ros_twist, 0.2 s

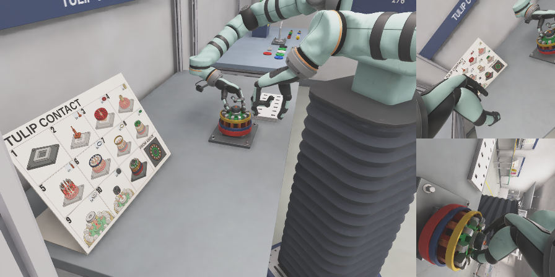R 296 -300 107, 14 75 -64, -98 18 0, 24, tips 13 14 104, 13 65 105, 6 36 62. L 442 53 273, 0 0 -100, -70 71 0, 25, tips 13 -13 104, 13 -66 106, 5 -36 62. Base. Camera 832 524 563, -39 -76 -51, -89 46 1

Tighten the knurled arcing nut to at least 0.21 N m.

right_twist: {linear: {x: 0.000, y: -0.001, z: 0.003}, angular: {x: 0.00, y: 0.00, z: 0.00}}
right_gripper: {position: 0.020}
right_thumb: {thumb_x: -0.002, thumb_y: 0.027, thumb_z: 0.000}
right_index: {index_x: 0.000, index_y: -0.019, index_z: 0.000}
right_middle: {middle_x: 0.000, middle_y: 0.000, middle_z: 0.000}
left_twist: {linear: {x: 0.000, y: 0.000, z: 0.000}, angular: {x: 0.00, y: 0.00, z: 0.00}}
left_gripper: {position: 0.025}
left_thumb: {thumb_x: 0.000, thumb_y: 0.000, thumb_z: 0.000}
left_index: {index_x: 0.000, index_y: 0.000, index_z: 0.000}
left_middle: {middle_x: 0.000, middle_y: 0.000, middle_z: 0.000}
cmd_vel: {linear: {x: 0.000, y: 0.000}, angular: {z: 0.00}}
